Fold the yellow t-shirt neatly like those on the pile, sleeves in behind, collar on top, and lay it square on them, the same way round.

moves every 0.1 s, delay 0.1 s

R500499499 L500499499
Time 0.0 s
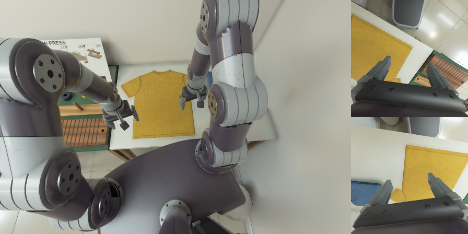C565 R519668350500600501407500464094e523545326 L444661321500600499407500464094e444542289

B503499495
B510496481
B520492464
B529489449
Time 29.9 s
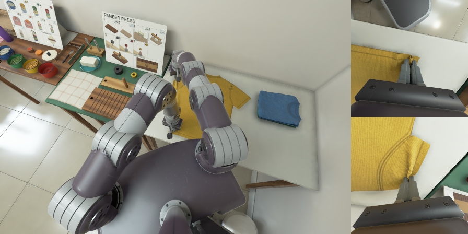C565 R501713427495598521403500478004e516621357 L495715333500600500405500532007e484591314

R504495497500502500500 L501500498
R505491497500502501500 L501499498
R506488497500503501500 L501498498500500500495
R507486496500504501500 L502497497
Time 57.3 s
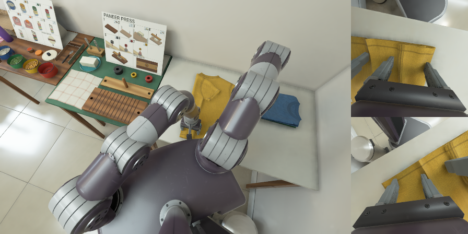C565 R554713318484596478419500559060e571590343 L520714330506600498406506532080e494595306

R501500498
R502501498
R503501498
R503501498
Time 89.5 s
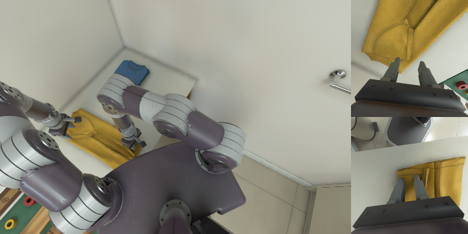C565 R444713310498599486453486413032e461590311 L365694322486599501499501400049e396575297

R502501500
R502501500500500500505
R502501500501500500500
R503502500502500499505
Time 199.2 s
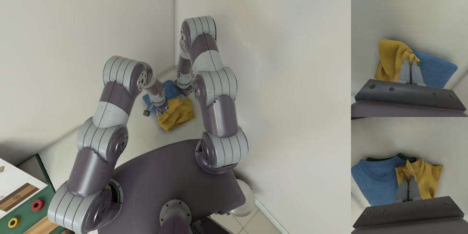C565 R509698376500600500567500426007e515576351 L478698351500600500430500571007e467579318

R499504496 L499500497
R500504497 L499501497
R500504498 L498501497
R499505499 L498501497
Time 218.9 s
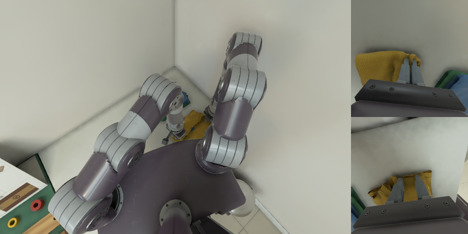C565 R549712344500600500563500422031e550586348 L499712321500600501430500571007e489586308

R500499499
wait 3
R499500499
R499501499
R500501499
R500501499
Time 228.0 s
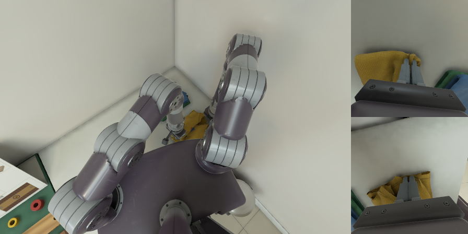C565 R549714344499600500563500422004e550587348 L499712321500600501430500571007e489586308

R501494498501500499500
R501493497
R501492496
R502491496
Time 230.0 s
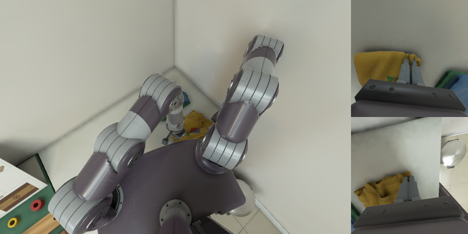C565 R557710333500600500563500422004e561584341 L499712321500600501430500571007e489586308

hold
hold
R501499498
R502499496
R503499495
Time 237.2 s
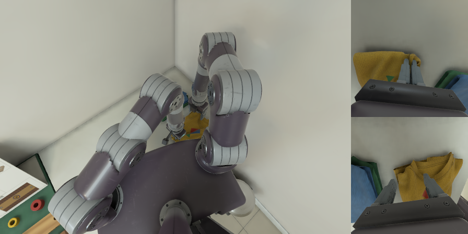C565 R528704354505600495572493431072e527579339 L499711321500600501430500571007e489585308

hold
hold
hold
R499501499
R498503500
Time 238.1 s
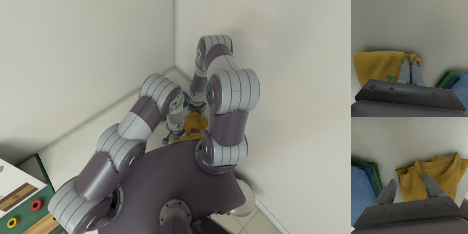C565 R527707355505600496572493431072e526582340 L499711321500600501430500571007e489585308

R498508500
R499508499
R500507499
R500506498
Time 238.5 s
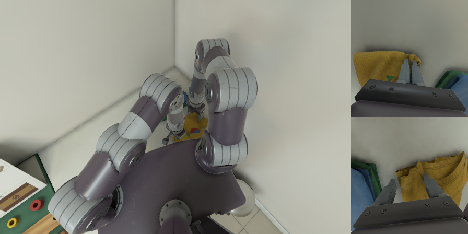C565 R527711355505600496572494431072e525586341 L499711321500600501430500571007e489585308

R500505499
R500503499
R500501499
hold
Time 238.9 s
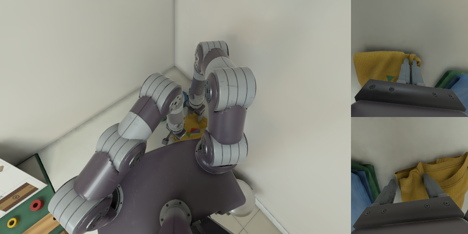C565 R527712355505600496572494431072e525587342 L499711321500600501430500571007e489585308

R499499499
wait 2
R500501499
R500502499
R500502499
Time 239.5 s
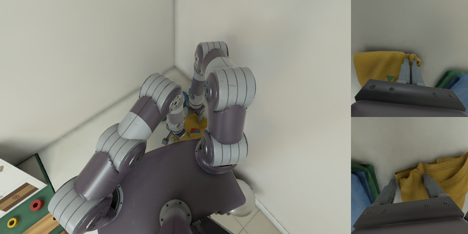C565 R527713355505600496572494431072e525588342 L499711321500600501430500571007e489585308

R499502499
R499503498
R500503498
R500503499
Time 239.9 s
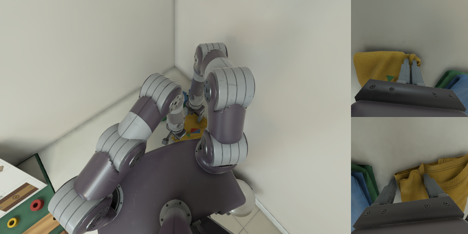C565 R527714355505600496572494431072e525589342 L499711321500600501430500571007e489585308

hold
R500502498500501500503
R500502498500501500503
R500503499500500500500
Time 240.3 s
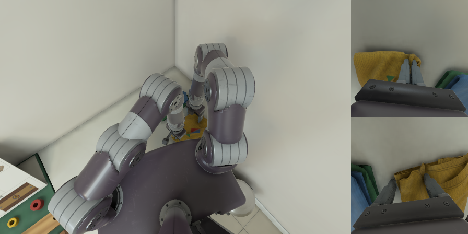C565 R527714355505600496572494430074e525589342 L499711322500600501430500571007e489585308

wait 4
R499502499
hold
hold
R500502499500500501500
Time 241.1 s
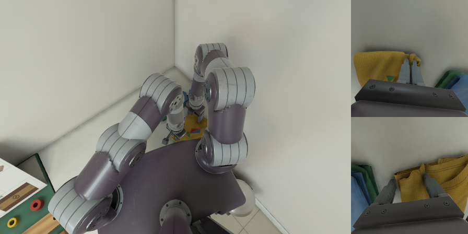C565 R527714355505600496572494431074e525589342 L499711322500600501430500571007e489585308

R500502499500500501489
R501502498
R503502496500500500487
R504502494500500500500
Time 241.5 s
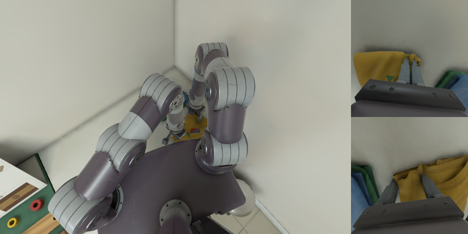C565 R528714355504600496572494431054e526589342 L499711321500600501430500571007e490585308

R504502494500500500490
R504502494
R504502494500500500490
R504502494499500499500
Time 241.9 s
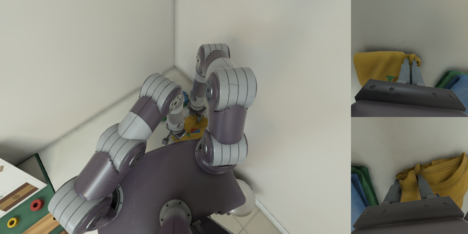C565 R529714353505600495572493431035e527589341 L499711321500600501430500571007e489585308

R504502494499500499490
R504501494499500499500
R504502494499500499490
R504502494498500499500
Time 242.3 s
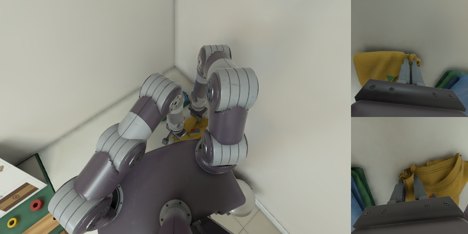C565 R531714351507600494572491431017e528589340 L499711321500600501430500571007e489585308

R504502494499500499492
R503502495499500499492
R502502496499500500493
R501502496499500500493
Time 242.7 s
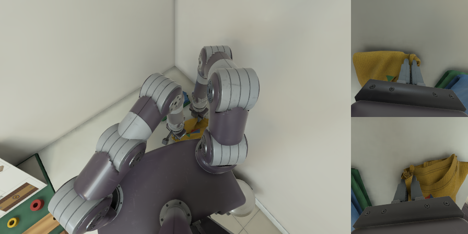C565 R533714350508599492572489431013e529589340 L499711321500600501430500571007e490585308

R501502497500501500494
hold
R500502497500500500500
hold
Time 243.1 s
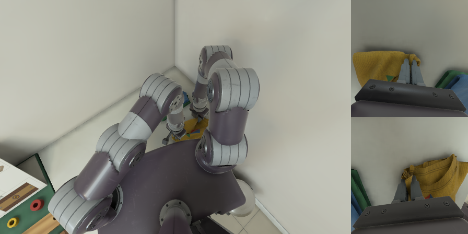C565 R533714350508599492571489431013e529589340 L499711321500600501430500571007e490585308

hold
R501503497
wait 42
R500501497 L500498499
R500499498 L499496499
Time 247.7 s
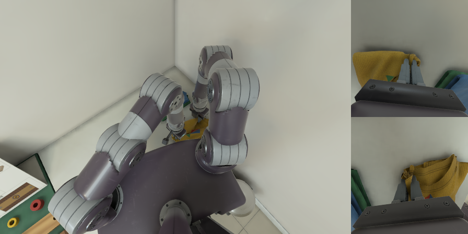C565 R533714350508599492571489431013e529589340 L499711321500600501430500571007e490585308

R500496498 L499494499
R499493498501501500500 L499493499
R499491500501501501500 L499492499
R499490500 L498491500500501500500
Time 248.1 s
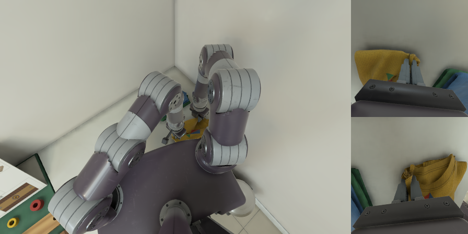C565 R533712350507600493571490430012e529587339 L499708321500600501430500571007e489583308

R499489501501501501500 L498490501
R498488501 L498489501
R497487502501501501500 L497487502
R496486503502501501500 L496486503
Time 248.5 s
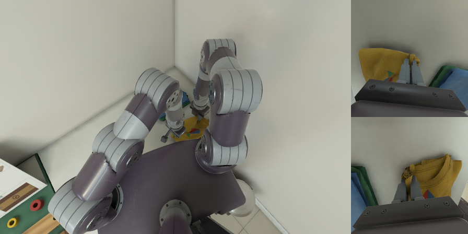C565 R532707351505600494571492430012e529582339 L498704323500600501430500572007e487578307

R496486505502501501500 L495486504
R495486506501501501500 L494486506500501500500
R494487506501501501500 L493487507
R493488507501501501500 L493488507
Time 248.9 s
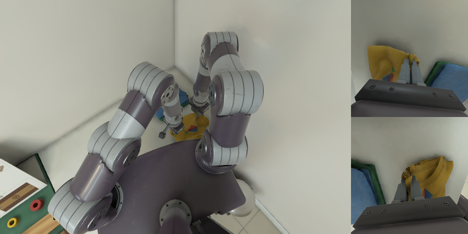C565 R530701353504600496570495428012e528577339 L496698326501600500431500572007e484574307

R492489509501501501500 L492489508
R491489510501501501500 L491489510500501501500
R490490512502501502500 L490490512
R490492513 L489492513
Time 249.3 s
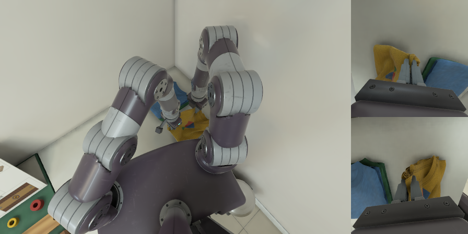C565 R526697358502600498569497427012e526573339 L493693330500600500432500573007e480571308

R490494513 L489494513500501500500
R489496513501500501500 L489496512
R490497512 L489498512
R491498512501501500500 L490498512
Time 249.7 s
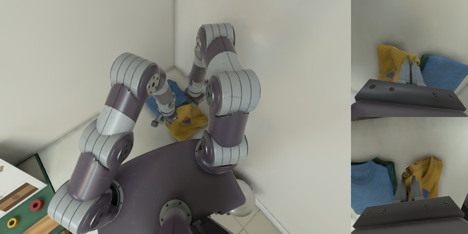C565 R522695364501600499569498427012e524573340 L489692336500600500432500574007e475570310

R490498511501501500500 L490498511
R490498511 L490499510
R491498511 L491499510500501500500
R492499510 L491499510
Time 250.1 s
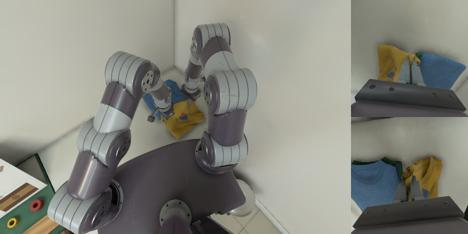C565 R518695370501600499568499427012e522574341 L485692341500600500433500574007e472571313

R492499509 L492498509
R493498509 L492498508
R494499507 L493499507
R494499506 L494499506
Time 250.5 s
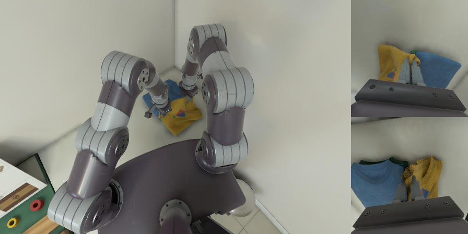C565 R515695373501600499568499427012e520576343 L482691345501600500433501574007e469572314

R495499505 L495499504
R496499504 L496499503
hold
L499499500
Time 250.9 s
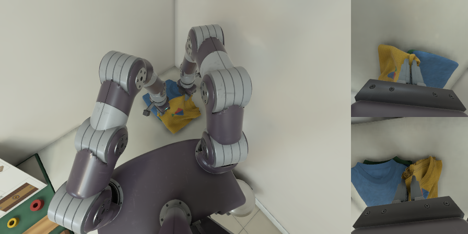C565 R514695376501600499568499427012e519576343 L480691347500600500433501574007e468573315

L499499499
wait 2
R498498500 L498498500
R497497502 L497497502
R496496504501500501500 L496497503
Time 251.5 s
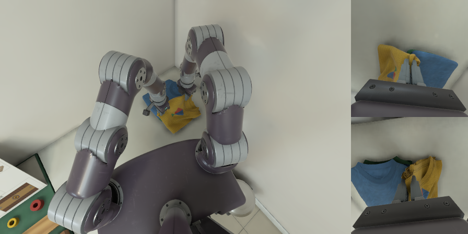C565 R513695376501600499568499427012e519576343 L480691348500600500433500574007e467573315

R496495505 L495497504
R495494507 L494496506500500501500
R494494508 L493495507
R493495508 L492495507
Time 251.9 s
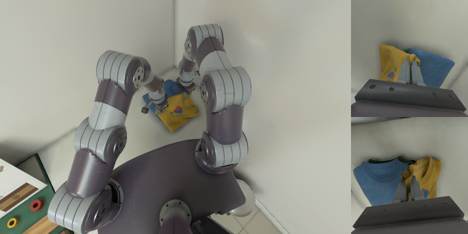C565 R511693379500600500568500427012e518576344 L478690351500600500433500574007e466573315

R492495509 L492495508
R491495510 L491495509
R491495511501501500500 L490496510
R491496511 L490497510
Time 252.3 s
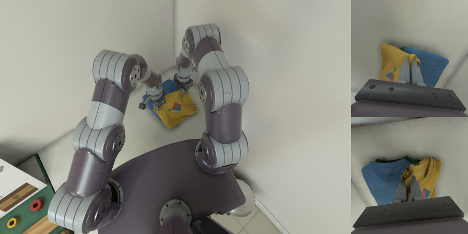C565 R508691383500600500568500427012e517577345 L475688355500600500433500574007e463573316

R491497511 L491498510
R491498511 L490498511501501500500
R491499511 L490499511
R490499512501501501500 L490499511500501501500
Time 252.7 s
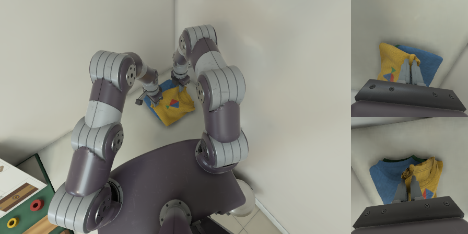C565 R505691388500600500568500427012e515579346 L471688360500600500434500575007e460575318

R490499511 L490499510500501501500
R491499511501501500500 L491500509500501500500
R492499510 L491500509
R492499509500502500500 L491500509500501500500
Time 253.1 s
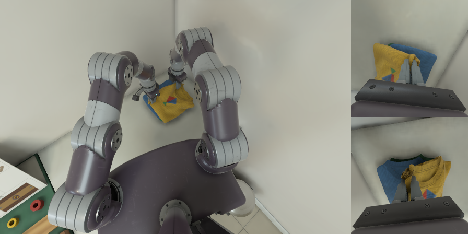C565 R501691394500600500567501426012e513583348 L467688365500600500435500576007e458578320

R493499509 L492500508
R493499508 L493501507
R494500506 L494501506
R495500505501501500500 L495500504501501500500
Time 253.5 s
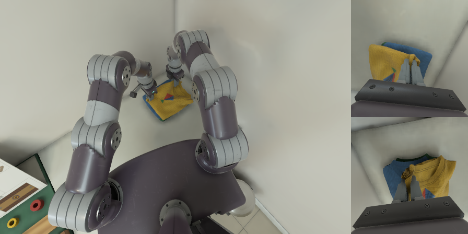C565 R498691398499600500566500425012e511586349 L464689369500600500435500576007e456581321

R497500503 L496500502
hold
L499499499
hold
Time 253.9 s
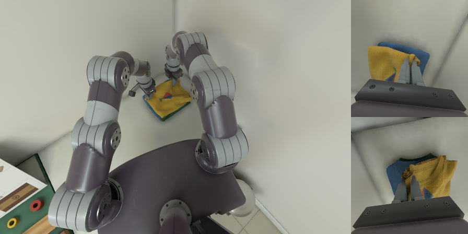C565 R497691399500600500565501424012e511587350 L463689371500600500436500577007e455582321

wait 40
R498499500 L498499499
R496499501 L497499499
R495499501 L496499499
R495499501 L496500499
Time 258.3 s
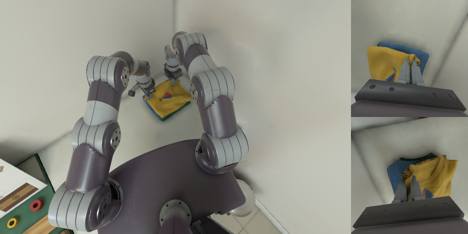C565 R496691400500600500565501424012e510588350 L463689371500600500436500577007e455582321

R494500501 L495501500
R494501502 L495501500499500501500
R494501502 L495501500
R494502503 L495502501
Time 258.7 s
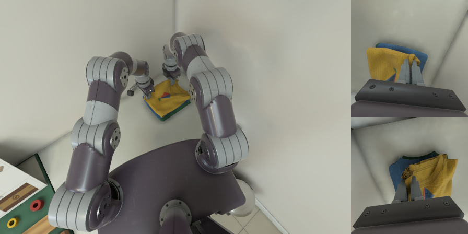C565 R493692401500600500565500424012e509590350 L461690371499600499436500577007e454583322

R495504502 L495505502
R496506501500501500500 L495508502
R497507502 L495511502500501500500
R498509502500501500500 L496512502
